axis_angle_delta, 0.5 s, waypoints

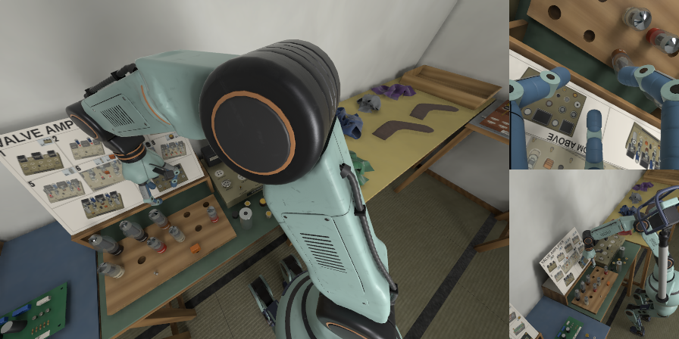R 432 262 197, -1 -1 -100, -8 100 -1, 55, tips 0 -35 146, 31 18 147, -31 18 146. Base. Camera 43 170 629, 55 -34 -77, -52 -85 0

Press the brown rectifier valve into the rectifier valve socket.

position: -1.1 5.7 -4.5; rotation: 0.18 -0.11 0.98 1.5; gripper: 5.5; thumb: 0.0 0.0 0.0; index: 0.0 0.0 0.0; middle: -0.1 0.1 0.0
base: 0.0 0.0 0.0
